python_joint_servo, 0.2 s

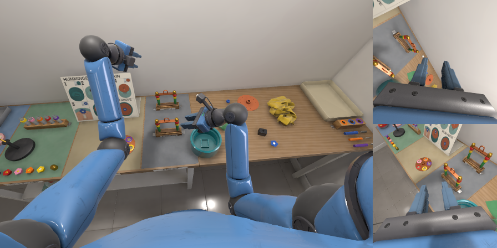R joints -4 5 132 41 -101 145, 477 -48 350, 39 66 -64, 86 -50 0, 33. L joints 0 42 102 18 -96 -118, 723 145 490, 70 -31 -64, 47 -48 74, 33. Torso joints 837. Base. Camera 101 -7 891, 56 -6 -83, -11 -99 0
right.servo_j([-0.062, 0.092, 2.311, 0.707, -1.756, 2.535])
right.gripper.move(0.033)
left.servo_j([-0.003, 0.739, 1.780, 0.314, -1.684, -2.066])
left.gripper.move(0.033)
torso.move(0.837)
base.move(0.000, 0.000, 0.000)

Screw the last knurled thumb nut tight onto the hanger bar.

finish()
